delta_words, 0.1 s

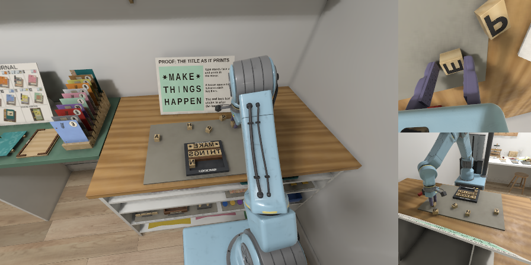R 178 581 646, -5 98 18, -22 -19 96, 38. Camera 620, 0 72 69, 100 0 0

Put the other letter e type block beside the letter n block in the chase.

R right 1 up 19 tipnear 3 tipright 1 close 3
